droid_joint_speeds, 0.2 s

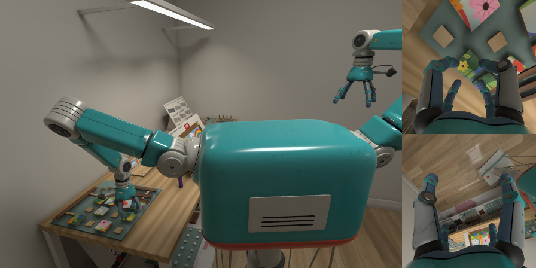R joints 17 146 1 106 -31 93 105, 279 -396 464, 0 0 -100, 0 100 0, 126, tips 0 -73 123, 72 0 123, 0 72 123, -72 0 123. L joints 5 118 -55 128 -95 35 104, 193 524 50, -1 0 -100, 21 98 0, 49, tips 0 31 123, 31 0 123, 0 -31 123, -31 0 123. Torso joints 519. Base. Camera -537 196 654, 94 1 -35, 0 -100 -4

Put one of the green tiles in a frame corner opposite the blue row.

[0.01, -0.01, -0.02, 0.00, -0.01, 0.00, -0.01, 0.00, 0.000, 0.000, 0.000, 0.000, 0.000, 0.000, 0.000, 0.000, 0.000, 0.000, 0.000, 0.000, -0.05, -0.20, -0.01, -0.09, -0.23, 0.03, 0.16, 0.61, 0.000, 0.000, 0.000, 0.000, 0.000, 0.000, 0.000, 0.000, 0.000, 0.000, 0.000, 0.000, 0.000, 0.000, 0.000, 0.00]
